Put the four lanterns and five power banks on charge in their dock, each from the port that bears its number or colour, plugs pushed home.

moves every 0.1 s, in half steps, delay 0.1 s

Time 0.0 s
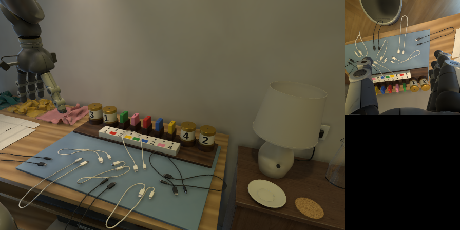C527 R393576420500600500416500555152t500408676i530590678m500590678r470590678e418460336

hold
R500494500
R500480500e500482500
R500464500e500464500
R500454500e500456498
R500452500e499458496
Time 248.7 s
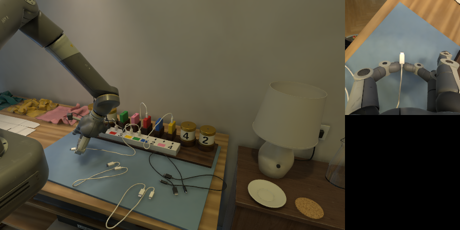C527 R402641443447585495479492597005t500483659i530602674m500512661r470595676e392503411

R503454507513482498500
R503442507518476499500
R503440509521472498500m500492495
R504444509521472498500t500506496m500490494e482462478
R504448509521470498500t500507496m500489494
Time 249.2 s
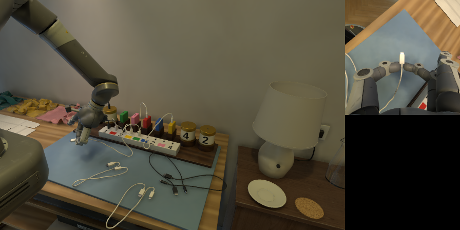C527 R403629445449586497461480590005t500483659i530602674m500512661r470595676e390493406

R504452509519470497500t500508495m500488492
R504456511519470497500m500486492
R508458514521472496500t500509494m500485491
R507462518519472495500
R508466522519470497500
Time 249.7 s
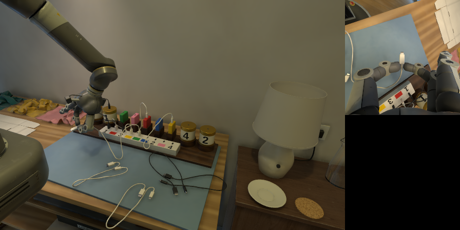C527 R404616448452588500437465570005t500483659i530602674m500512661r470595676e387484401

R510470524519470497500
R513472527519470495500
R513476531519470495500
R513482531519472495500e496504501
R513486531519472495500
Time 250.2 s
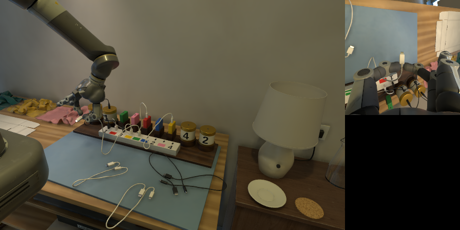C527 R407607455454589503419457541005t500483659i530602674m500512661r470595676e387481399

R512488533519470495500
R514492533519470493500
R516494533519470493500
R514496535518470493500
R514498533518470493500
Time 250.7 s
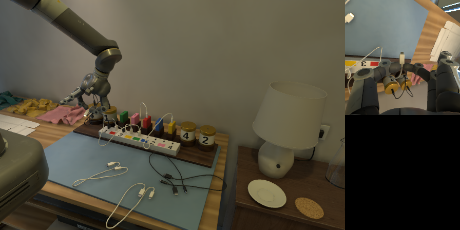C527 R411604464458590507410457508005t500483659i530602674m500512661r470595676e387483400

R514496533518470493500
R514496535518470493500
R514496535518470493500
R514498533518470493500
R516496535518470493500
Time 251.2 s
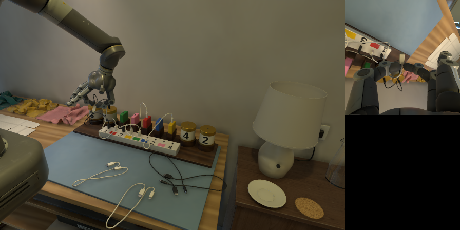C527 R415604474461592509410465474005t500483659i530602674m500512661r470595676e389487403

R516496535518470493500
R516496535518470493500e504520511
R516496537518470493500
R515496539516470491500
R515496539516470491500
